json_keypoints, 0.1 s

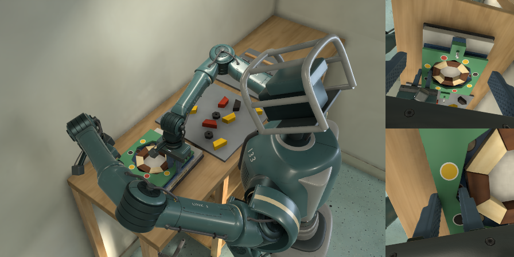R 401 -43 77, -1 1 -100, 98 -21 -1, 25. L 510 157 255, -7 -28 -96, 97 -26 0, 110. Base. Camera 6 758 1139, 27 -66 -70, -93 -38 0
{"right": {"points": [402.2, -44.3, 197.4, 379.1, -38.5, 77.7, 422.9, -47.9, 77.2]}, "left": {"points": [519.0, 190.4, 370.0, 572.9, 140.4, 255.0, 447.3, 173.9, 255.1]}, "base": [0.0, 0.0, 0.000]}

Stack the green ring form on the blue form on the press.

{"right": {"points": [402.1, -44.3, 197.3, 371.8, -36.9, 77.7, 430.2, -49.5, 77.0]}, "left": {"points": [518.9, 190.4, 370.1, 572.8, 140.4, 255.1, 447.2, 173.9, 255.1]}, "base": [0.1, -0.1, 0.000]}
